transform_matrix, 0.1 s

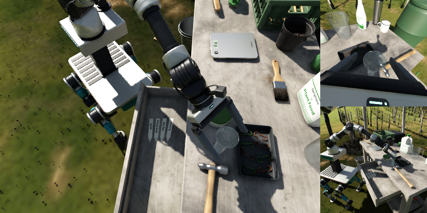R 861 84 1013, 77 7 -63, 9 -100 0, 124. Camera 892 -183 1638, -40 25 -88, 61 79 -6
matrix: 0.626 0.095 0.774 0.861 0.059 -0.995 0.074 0.084 0.778 -0.001 -0.629 1.013; gripper: 0.124

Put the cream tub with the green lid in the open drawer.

matrix: 0.626 0.095 0.774 0.860 0.059 -0.995 0.074 0.084 0.778 0.000 -0.629 1.013; gripper: 0.128
